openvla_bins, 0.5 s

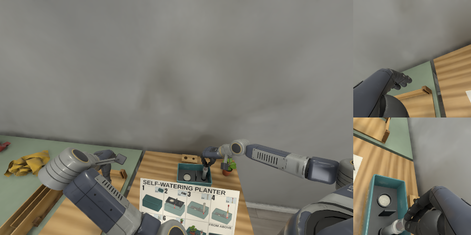R 167 260 702, -1 80 60, -82 -34 45, 0, tips 14 42 125, 22 55 126, 4 55 126, -10 40 66, -21 39 59. L -254 211 498, 0 81 59, 21 58 -79, 96, tips 15 12 123, 21 -106 124, 4 -106 125, -13 -107 122, -28 -104 102. Base. Camera 815, 0 -80 -59

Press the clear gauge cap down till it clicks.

128 124 124 128 128 128 1 128 125 128 126 126 127 127 126 127 128 128 128 128 128 128 128 128 127 128 128 128 255 128 128 128 128 128 128 128 128 128 128 128 128 128 128 128 128 128 128
